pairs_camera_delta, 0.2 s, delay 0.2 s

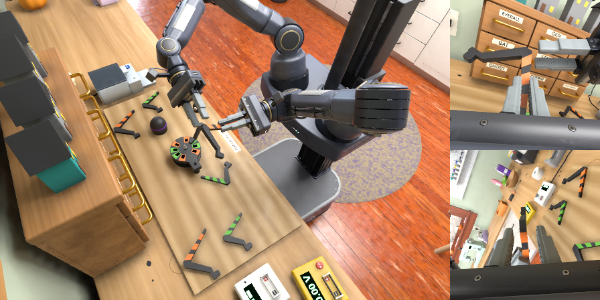R -68 -84 762, 42 87 -24, -62 47 63, 30. L -4 -68 793, -92 32 -23, -38 -87 30, 9. Base. Camera 821, 0 -58 -82

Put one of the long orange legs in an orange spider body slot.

R: position x=+17 y=+30 z=-10 rotation rx=-0.4 ry=-0.3 rz=-0.4 | L: position x=+0 y=+0 z=+0 grip=-9 | base forward=+0 left=+0 turn_left=+0.0
